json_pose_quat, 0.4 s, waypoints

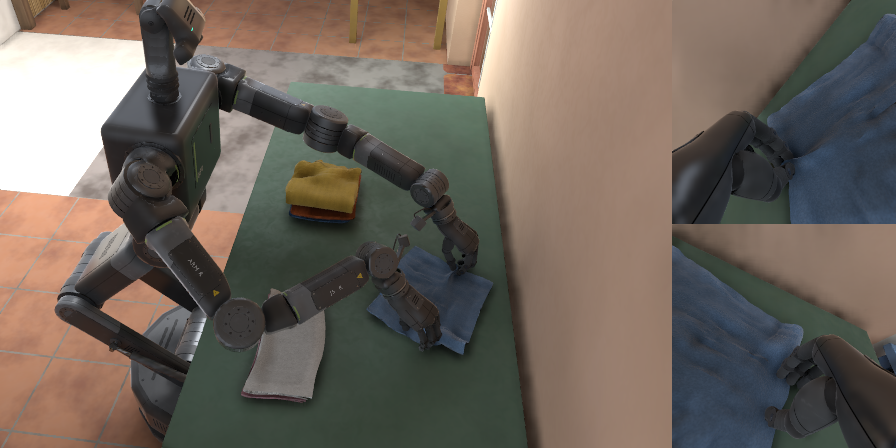R 614 -244 818, 2 3 -100, 93 -37 0, 36, tips 15 21 125, 21 72 126, 4 72 126, -13 73 122, -28 75 109. L 701 -38 818, -1 -3 -100, -92 38 0, 0, tips 16 -45 121, 20 -60 125, 5 -54 124, -12 -51 121, -28 -54 109. Base. Camera 513 -1055 1878, -8 73 -68, 99 13 2
{"right": {"position": [0.614, -0.244, 0.818], "rotation": [0.009, -0.827, -0.562, -0.015], "gripper": 0.036, "thumb": [0.015, 0.021, 0.125], "index": [0.021, 0.072, 0.126], "middle": [0.004, 0.072, 0.126], "ring": [-0.013, 0.073, 0.122], "little": [-0.028, 0.075, 0.109]}, "left": {"position": [0.701, -0.038, 0.818], "rotation": [0.014, 0.555, -0.832, 0.010], "gripper": 0.000, "thumb": [0.016, -0.045, 0.121], "index": [0.020, -0.060, 0.125], "middle": [0.005, -0.054, 0.124], "ring": [-0.012, -0.051, 0.121], "little": [-0.028, -0.054, 0.109]}, "base": [0.000, 0.000, 0.000]}

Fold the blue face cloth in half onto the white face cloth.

{"right": {"position": [0.613, -0.245, 0.814], "gripper": 0.035, "thumb": [0.015, 0.021, 0.124], "index": [0.022, 0.072, 0.126], "middle": [0.005, 0.072, 0.125], "little": [-0.028, 0.074, 0.109]}, "left": {"position": [0.701, -0.037, 0.818], "rotation": [0.015, 0.555, -0.832, 0.010], "thumb": [0.021, -0.078, 0.100], "index": [0.020, -0.033, 0.113], "middle": [0.005, -0.044, 0.119]}}
